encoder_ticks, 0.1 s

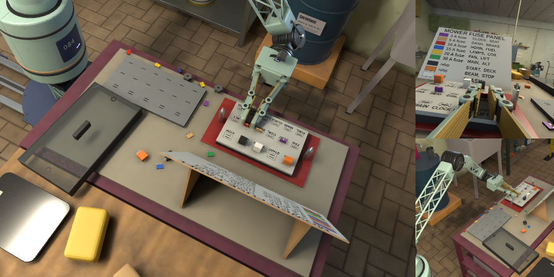R joints -14 64 77 -77 93 -38, 944 -116 924, 2 -99 -10, -100 -2 0, 18. Torso joints 26. Base. Camera 1022 -716 1800, -16 47 -87, 89 44 8
1893,2778,2925,1177,3107,1618,18,26,0,0,2048

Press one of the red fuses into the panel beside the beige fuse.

1894,2777,2925,1178,3106,1618,32,26,0,0,2048
